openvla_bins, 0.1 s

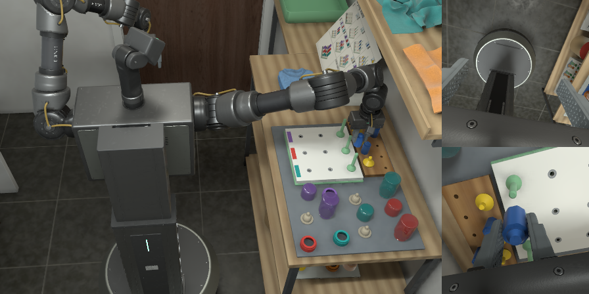R 491 -31 1709, -2 64 77, -100 5 -6, 29. L -287 -305 1784, -2 65 76, 100 -5 7, 110. Base. Camera 1458, 2 -64 -76

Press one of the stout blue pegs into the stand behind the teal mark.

112 133 126 128 128 128 0 128 128 128 128 128 128 255 128 128 128
